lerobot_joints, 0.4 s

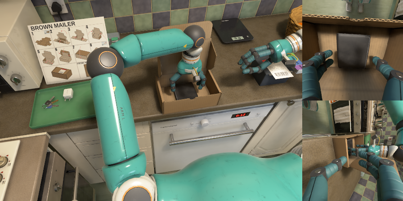R joints 132 102 -96 105 -16 67 107, 447 -203 1105, -2 87 -50, -2 50 87, 27, tips 0 -22 145, 12 22 147, -12 22 147. L joints 146 42 -100 89 -57 80 162, 482 -5 1004, 0 0 -100, -3 100 0, 93, tips 0 55 145, 12 -54 147, -12 -54 147. Torso joints 391. Base. Camera -45 184 1617, 62 -5 -79, -14 -99 -5
{"right_j1.pos": 131.9, "right_j2.pos": 102.3, "right_j3.pos": -96.1, "right_j4.pos": 105.3, "right_j5.pos": -16.0, "right_j6.pos": 67.5, "right_j7.pos": 107.3, "right_grip.pos": 21, "right_thumb_x.pos": 0.0, "right_thumb_y.pos": -22.4, "right_thumb_z.pos": 145.4, "right_index_x.pos": 11.5, "right_index_y.pos": 21.6, "right_index_z.pos": 146.9, "right_middle_x.pos": -11.5, "right_middle_y.pos": 21.7, "right_middle_z.pos": 146.7, "left_j1.pos": 146.0, "left_j2.pos": 42.2, "left_j3.pos": -100.0, "left_j4.pos": 89.1, "left_j5.pos": -56.6, "left_j6.pos": 80.0, "left_j7.pos": 161.6, "left_grip.pos": 73, "left_thumb_x.pos": 0.0, "left_thumb_y.pos": 55.5, "left_thumb_z.pos": 145.2, "left_index_x.pos": 11.5, "left_index_y.pos": -54.4, "left_index_z.pos": 146.5, "left_middle_x.pos": -11.5, "left_middle_y.pos": -54.1, "left_middle_z.pos": 146.6, "t1.pos": 391.5, "forward.pos": 0.0, "left.pos": 0.0, "turn_left.pos": 0.0}

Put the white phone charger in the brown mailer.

{"right_j1.pos": 131.8, "right_j2.pos": 102.2, "right_j3.pos": -96.2, "right_j4.pos": 105.3, "right_j5.pos": -16.0, "right_j6.pos": 67.4, "right_j7.pos": 107.2, "right_grip.pos": 22, "right_thumb_x.pos": 0.0, "right_thumb_y.pos": -22.6, "right_thumb_z.pos": 145.4, "right_index_x.pos": 11.5, "right_index_y.pos": 21.3, "right_index_z.pos": 146.4, "right_middle_x.pos": -11.5, "right_middle_y.pos": 21.7, "right_middle_z.pos": 146.8, "left_j1.pos": 151.1, "left_j2.pos": 44.8, "left_j3.pos": -98.6, "left_j4.pos": 91.1, "left_j5.pos": -52.5, "left_j6.pos": 83.7, "left_j7.pos": 162.8, "left_grip.pos": 55, "left_thumb_x.pos": 0.0, "left_thumb_y.pos": 42.5, "left_thumb_z.pos": 145.2, "left_index_x.pos": 11.5, "left_index_y.pos": -42.1, "left_index_z.pos": 146.5, "left_middle_x.pos": -11.5, "left_middle_y.pos": -41.7, "left_middle_z.pos": 146.6, "t1.pos": 392.2, "forward.pos": -0.2, "left.pos": 0.0, "turn_left.pos": 0.0}
